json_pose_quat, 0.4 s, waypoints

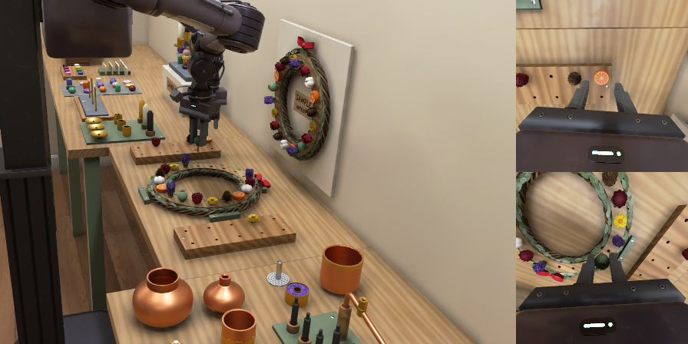R 347 104 114, -1 0 -100, -53 85 0, 24. L 436 305 87, 0 0 -100, 100 -8 0, 44. Base. Camera -73 -1307 664, 37 84 -40, 93 -37 7
{"right": {"position": [0.347, 0.104, 0.114], "rotation": [0.005, 0.275, -0.961, 0.001], "gripper": 0.024}, "left": {"position": [0.436, 0.305, 0.087], "rotation": [0.002, 0.734, 0.679, 0.001], "gripper": 0.044}, "base": [0.000, 0.000, 0.000]}

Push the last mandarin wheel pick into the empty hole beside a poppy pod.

{"right": {"position": [0.356, 0.129, 0.076], "rotation": [0.000, 0.187, -0.982, -0.001], "gripper": 0.000}, "left": {"position": [0.436, 0.305, 0.086]}}
